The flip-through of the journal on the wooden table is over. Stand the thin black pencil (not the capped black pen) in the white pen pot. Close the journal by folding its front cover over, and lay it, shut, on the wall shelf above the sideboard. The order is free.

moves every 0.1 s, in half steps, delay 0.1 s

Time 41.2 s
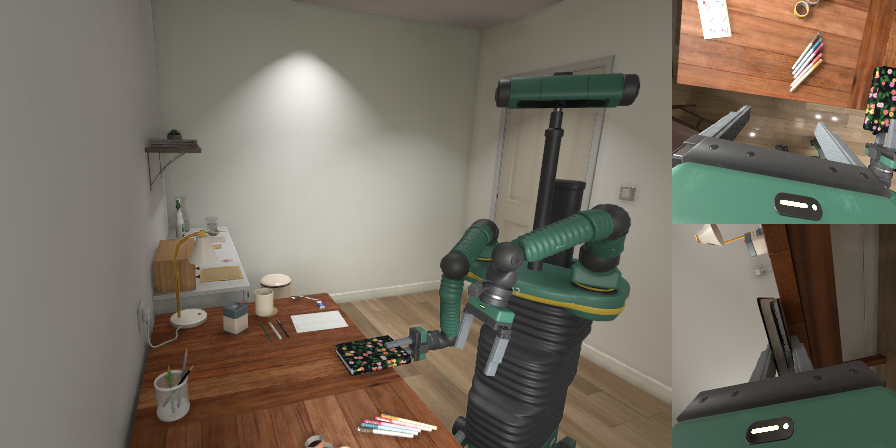C513 R545681545407500463501600498024e602605554 L586634458477597493472500596110e674549485

Re428508579
Re433512586
Re443520589
Re453524590
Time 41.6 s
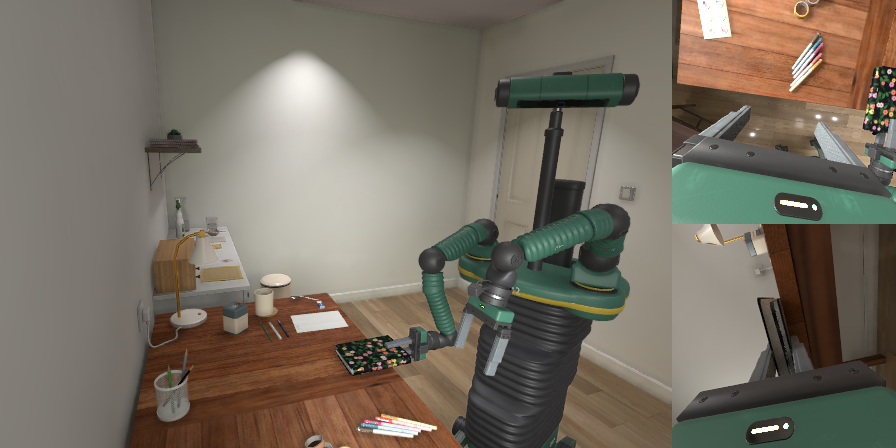C513 R545681545407500463501600498024e587606571 L586634458477597493472500596110e674549485

Re460528595
Re470536598
Re480540598
Re490544598
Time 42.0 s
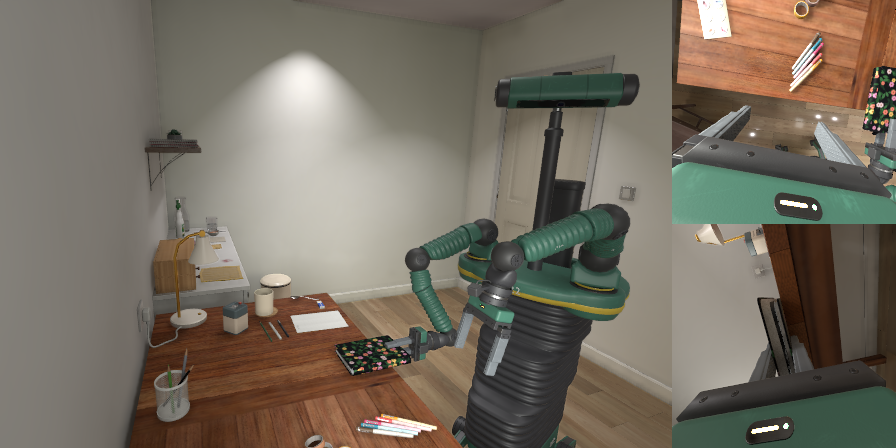C513 R545681545407500463501600498024e578612590 L586634458477597493472500596110e674549485

Re500550599
Re510554598
Re522558597
Re535562594
